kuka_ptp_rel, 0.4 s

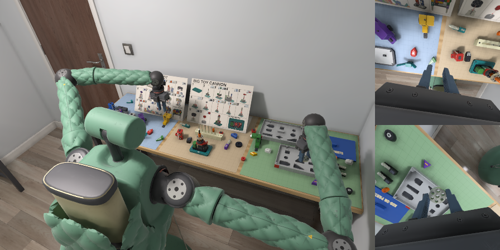R joints 123 100 -109 114 90 -105 -33, 511 -701 144, 0 -1 -100, -74 67 -1, 40. L joints 121 43 -109 119 111 -82 62, 637 121 212, 0 0 -100, -16 -99 0, 27. Torso joints 461. Camera -435 -554 1058, 71 34 -62, 36 -93 -10

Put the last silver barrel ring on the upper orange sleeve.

R: PTP_REL {A1 1.05, A2 -4.28, A3 -1.42, A4 7.34, A5 4.16, A6 1.64, A7 6.47}
R: GRIP(33.8)
L: PTP_REL {A1 -0.04, A2 -0.02, A3 -0.04, A4 0.05, A5 -0.08, A6 0.06, A7 0.06}
SET_torso({t1 1.0})
